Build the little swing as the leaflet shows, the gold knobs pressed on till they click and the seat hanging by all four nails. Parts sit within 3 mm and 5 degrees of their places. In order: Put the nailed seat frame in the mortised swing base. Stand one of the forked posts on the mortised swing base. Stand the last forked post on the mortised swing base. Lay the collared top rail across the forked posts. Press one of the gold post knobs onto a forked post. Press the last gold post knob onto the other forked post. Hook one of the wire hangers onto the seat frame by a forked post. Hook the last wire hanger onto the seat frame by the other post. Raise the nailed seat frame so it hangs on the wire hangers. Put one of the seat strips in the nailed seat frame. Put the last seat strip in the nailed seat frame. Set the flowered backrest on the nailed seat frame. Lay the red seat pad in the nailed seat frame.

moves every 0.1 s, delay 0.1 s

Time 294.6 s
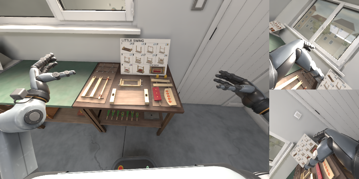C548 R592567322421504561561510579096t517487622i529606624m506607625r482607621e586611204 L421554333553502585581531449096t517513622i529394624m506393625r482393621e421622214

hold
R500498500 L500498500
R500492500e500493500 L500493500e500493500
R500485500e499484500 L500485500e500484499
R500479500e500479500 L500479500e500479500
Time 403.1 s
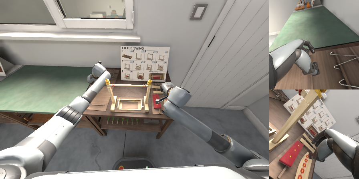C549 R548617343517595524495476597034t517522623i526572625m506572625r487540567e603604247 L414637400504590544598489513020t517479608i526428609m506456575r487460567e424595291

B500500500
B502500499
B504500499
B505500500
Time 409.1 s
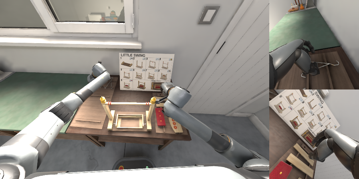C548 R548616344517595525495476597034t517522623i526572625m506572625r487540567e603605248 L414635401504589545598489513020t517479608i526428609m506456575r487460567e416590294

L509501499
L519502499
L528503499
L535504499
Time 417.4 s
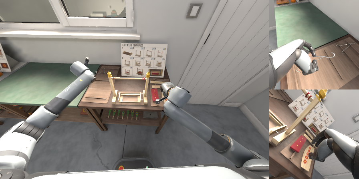C548 R548617344517595525495476597034t517522623i526572625m506572625r487540567e603605248 L415618383544578544589468469005t518470608i525443609m506455565r487458558e388592266

L518483465509525483500t501496498i500504498m500500501
L521483465509524482500m500501502r500501502
L525482464509523481500m500501503
L530481464510523481500
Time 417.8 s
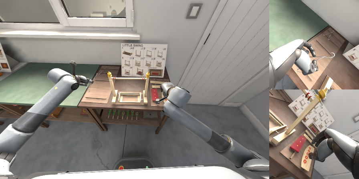C548 R548617344517595525495476597034t517522623i526572625m506572625r487540567e603605248 L424610367575558531562455436005t517471608i525443609m506456566r487458558e381593247

L535480465511521480500
L540480465510519479500m500500501r500500501
L544480467509517479500
L547481470509515480500
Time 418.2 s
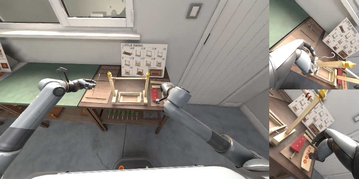C548 R548617344517595525495476597034t517522623i526572625m506572625r487540567e603605248 L441601351595530512526453416004t517471608i525443609m506456568r487459560e384599235

L551484473508512482500
L554487477507509483500
L556492481506507485500
L558496486505506487500
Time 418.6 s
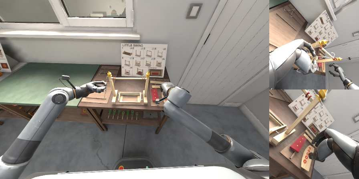C548 R548617344517595525495476597034t517522623i526572625m506572625r487540567e603605248 L464594339600504498500459409004t517471608i525443609m506456568r487459560e392608231

L559502491504505489500
L560508496503503490500
L559515502502502492500r500500501
L556520508501501494500
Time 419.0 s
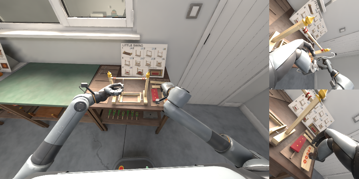C548 R548617344517595525495476597034t517522623i526572625m506572625r487540567e603605248 L490595335599488491487466407005t517471608i525443609m506456568r487459560e404617236

L551526515501500496500
L543527520501500498500
L529522523500500499500
L516514524
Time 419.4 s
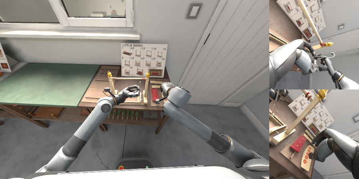C548 R548617344517595525495476597034t517522623i526572625m506572625r487540567e603605248 L511605341598482489484468407004t517470608i525443609m506456568r487458561e416621245

L506508522
L501503517
L499501509
L499500503m500500499r500500499
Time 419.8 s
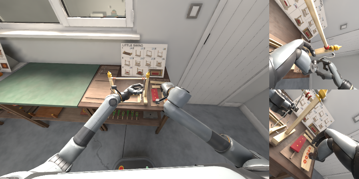C548 R548617344517595525495476597034t517522623i526572625m506572625r487540567e603605248 L514607349598482489484468407004t517470608i525443609m506456568r487458561e419621252

L499500501i500503499
hold
hold
L500500504502499500500t500497499
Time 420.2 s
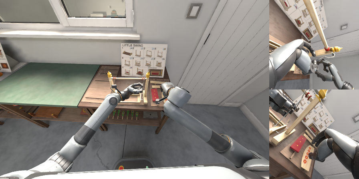C548 R548617344517595525495476597034t517522623i526572625m506572625r487540567e603605248 L513607350598483490485468407004t518470608i525443609m506456567r487458560e419621252

L500500508504498500500
L499500509505498499500
L499500509504499499500
L500500509502499500500
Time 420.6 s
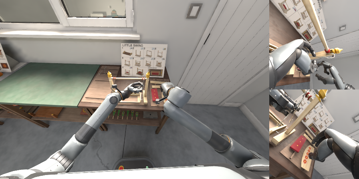C548 R548617344517595525495476597034t517522623i526572625m506572625r487540567e603605248 L513608353598482491486473405004t517470608i525443609m506456567r487458560e420620254

L500499509
L500500509
L500501508
L500503505
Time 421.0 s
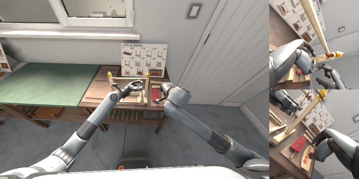C548 R548617344517595525495476597034t517522623i526572625m506572625r487540567e603605248 L513608357598483491487474404004t517470608i525443609m506456567r487458560e421620257

L500505502
L500506501
L500505500
hold
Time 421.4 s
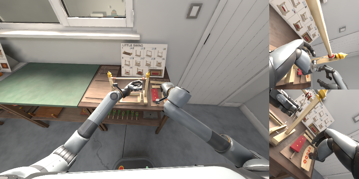C548 R548617344517595525495476597034t517522623i526572625m506572625r487540567e603605248 L513610358598483491487474404004t517470608i525443609m506456567r487458560e421620258

L500501500
hold
hold
Lt501498499i500502498
L500500500t500499500i500501500
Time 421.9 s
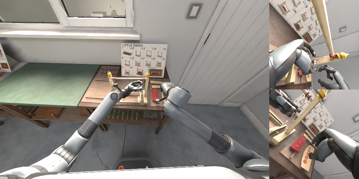C548 R548617344517595525495476597034t517522623i526572625m506572625r487540567e603605248 L513610358598483492487474404004t517470608i525443609m506456567r487458560e421620258

Lt500501500i500499500
Lt500502500i500498500
Lt500502500i500497500
L498500500t500504500i501493500m500500502r500500502
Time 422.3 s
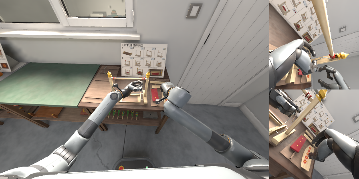C548 R548617344517595525495476597034t517522623i526572625m506572625r487540567e603605248 L513610358598483491487474404006t517472608i525442609m506456567r487458560e421620258

L489502499t500508500i501489500m500500505r500501504
L478504496t500508501i501489500m500500506r500501505
L469504484499499501500t501504500m500500505r500501504
L464504470497497503500
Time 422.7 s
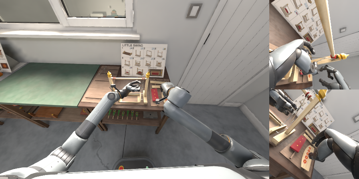C548 R548617344517595525495476597034t517522623i526572625m506572625r487540567e603605248 L507611357598483492488474404020t517480608i526430609m506456572r487460564e416620253

L459504461496495504500t500499499
L455504459496493505500m500500501r500500501
L451503464495492507500
L446503471493491508500
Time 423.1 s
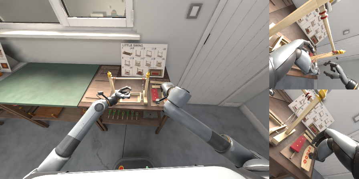C548 R548617344517595525495476597034t517522623i526572625m506572625r487540567e603605248 L488614341600490502499468405020t517479607i526428609m506456575r487460566e403616230

L442503483492490509500e483484459
L440502495491488510500
L441502509491487510500
L442501521490485511500
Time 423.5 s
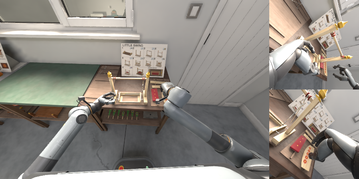C548 R548617344517595525495476597034t517522623i526572625m506572625r487540567e603605248 L462615337598506519520458412020t517479607i526428609m506456575r487460567e397610217

L446501530489485513500
L450501537489484513500
L454501542489483513500
L458500546489482514500
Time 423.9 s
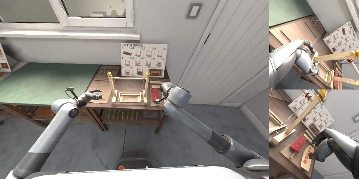C548 R548617344517595525495476597034t517522623i526572625m506572625r487540567e603605248 L440616351588528538547451426020t517479607i526428609m506456575r487460567e395610228

L461501549488482515500
L465502552487481516500
L469504553486480517500
L473506554486478517500
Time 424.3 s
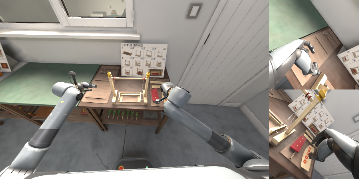C548 R548617344517595525495476597034t517522623i526572625m506572625r487540567e603605248 L423618373567554551574454451020t517479607i526428609m506456575r487460567e396608253

L478509552486478518500
L483512548485478519500
L489516540486478518500
L494519532487480517500
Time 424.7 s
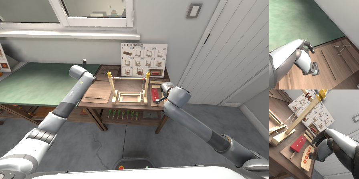C548 R548617344517595525495476597034t517522623i526572625m506572625r487540567e603605248 L413623395533578553594469487020t517479607i526428609m506456575r487460567e407599281

L498519520490484514500
L500517510493488511500
L501516504496493507500
L501513501498496503500
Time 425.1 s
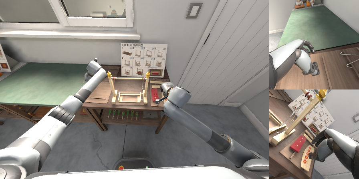C548 R548617344517595525495476597034t517522623i526572625m506572625r487540567e603605248 L410632402506589546599487511020t517479607i526428609m506456575r487460567e420592293

L500509500
hold
hold
hold
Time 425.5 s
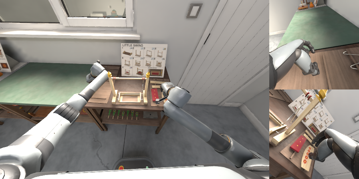C548 R548617344517595525495476597034t517522623i526572625m506572625r487540567e603605248 L411635402504589545598489513020t517479607i526428609m506456575r487460567e421592294

B504500500
B517500500
B531500500
B538500500
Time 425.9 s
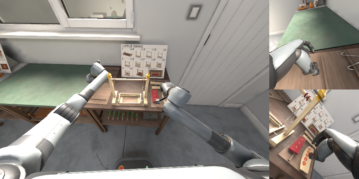C548 R548616344517595526495475597034t517522623i526572625m506572625r487540567e603605250 L411634403504589546598489513020t517479607i526428609m506456575r487460567e421593295

B534500500
B521500500
hold
B501500500
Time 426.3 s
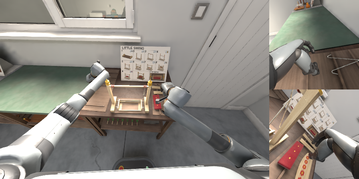C549 R548617343517595524495476597034t517522623i526572625m506572625r487540567e603604246 L411636402504589544598489513020t517479607i526428609m506456575r487460567e421592292

B501500500
B503500500
B504500500
B505500500
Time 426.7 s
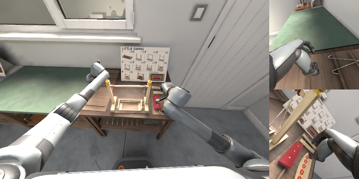C549 R548617344517595525495476597034t517522623i526572625m506572625r487540567e603605248 L411635402504589545598489513020t517479607i526428609m506456575r487460567e421592293

B506500500
B507500500
B507500500
B508500500
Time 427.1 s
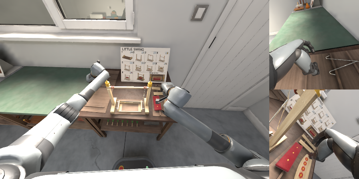C548 R548617344517595525495476597034t517522623i526572625m506572625r487540567e603605248 L411635403504589545598489513020t517479607i526428609m506456575r487460567e421592294

B509500500
B510500500
L500500500 B510500500
B510500500
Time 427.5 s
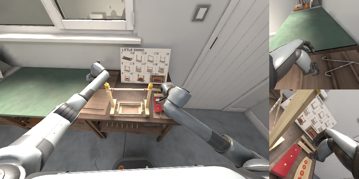C548 R548617344517595525495476597034t517522623i526572625m506572625r487540567e603605248 L411635403504589545598489513020t517479607i526428609m506456575r487460567e421592294

B510500500
B510500500
B511500500
B511500500
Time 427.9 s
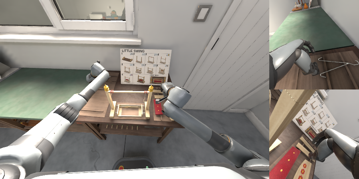C548 R548617344517595525495476597034t517522623i526572625m506572625r487540567e603605248 L411635403504589545598489513020t517479607i526428609m506456575r487460567e421592294

B510500500
B510500500
B510500500
B509500500
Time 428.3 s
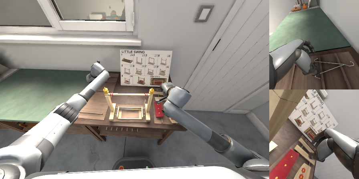C548 R548617344517595525495476597034t517522623i526572625m506572625r487540567e603605248 L411635403504589545598489513020t517479607i526428609m506456575r487460567e421592294

B509500500
B508500500
B507500500
B507500500
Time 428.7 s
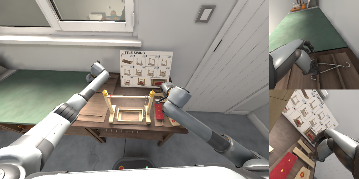C548 R548617344517595525495476597034t517522623i526572625m506572625r487540567e603605248 L411635402504589545598489513020t517479607i526428609m506456575r487460567e421592294

B506500500
B505500500
B504500500
B503500500
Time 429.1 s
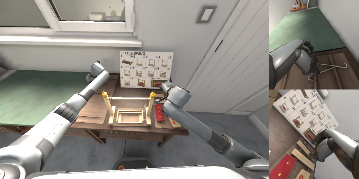C548 R548617344517595525495476597034t517522623i526572625m506572625r487540567e603605248 L411635402504589545598489513020t517479607i526428609m506456575r487460567e421592294

B502500500
hold
hold
B501500500
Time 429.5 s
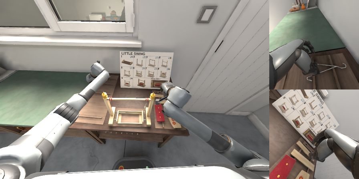C548 R548617344517595525495476597034t517522623i526572625m506572625r487540567e603605248 L411635402504589545598489513020t517479607i526428609m506456575r487460567e421592294

B502500500
B502500500
B503500500
B504500500
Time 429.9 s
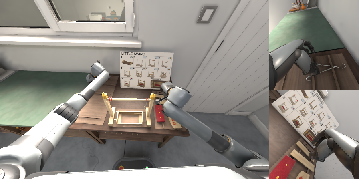C548 R548617344517595525495476597034t517522623i526572625m506572625r487540567e603605248 L411635403504589545598489513020t517479607i526428609m506456575r487460567e421592294

B504500500
B505500500
B505500500
B505500500
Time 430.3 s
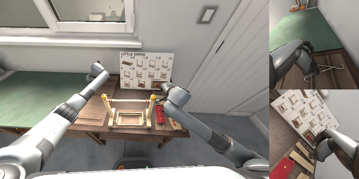C548 R548617344517595525495476597034t517522623i526572625m506572625r487540567e603605248 L411635403504589545598489513020t517479607i526428609m506456575r487460567e421592294

B505500500
B505500500
B505500500
B504500500
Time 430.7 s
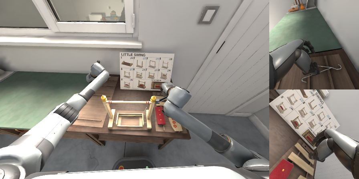C548 R548617344517595525495476597034t517522623i526572625m506572625r487540567e603605248 L411635403504589545598489513020t517479607i526428609m506456575r487460567e421592294

B504500500
B503500500
B503500500
hold
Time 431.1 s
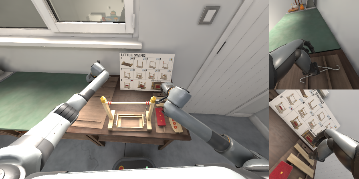C548 R548617344517595525495476597034t517522623i526572625m506572625r487540567e603605248 L411635403504589545598489513020t517479607i526428609m506456575r487460567e421592294

hold
hold
hold
hold
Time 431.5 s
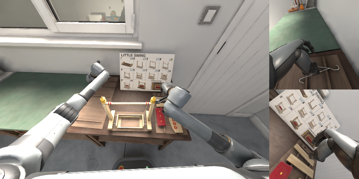C548 R548617344517595525495476597034t517522623i526572625m506572625r487540567e603605248 L411635403504589545598489513020t517479607i526428609m506456575r487460567e421592294

hold
R506500500 L511504500
R512500499 L521507499
R515500499 L521507499
R515500500 L515507499
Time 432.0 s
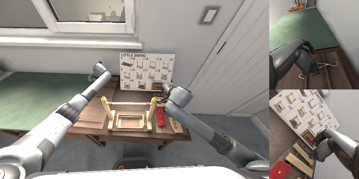C548 R551617344517595525495476597034t517522623i526572625m506572625r487540567e605603245 L416637402504589545598488513020t517479607i526428609m506456575r487460567e425593294

R513500500 L507505500
R510499500
R505499499
R503500500
